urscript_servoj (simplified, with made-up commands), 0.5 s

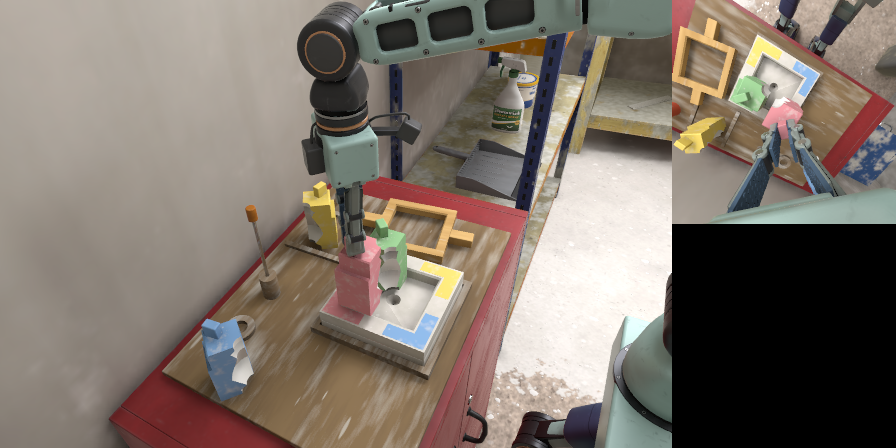R joints 0 11 11 91 -2 77 -34, 477 74 209, 0 0 -100, -70 71 0, 13. Torso joints 311. Base. Camera 201 521 669, 43 -64 -64, -86 -50 -9
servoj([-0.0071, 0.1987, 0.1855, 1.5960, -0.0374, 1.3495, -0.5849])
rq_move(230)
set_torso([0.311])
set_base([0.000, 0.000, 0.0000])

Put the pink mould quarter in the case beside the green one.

servoj([0.0079, 0.1916, 0.1760, 1.6178, -0.0394, 1.3365, -0.6067])
rq_move(255)
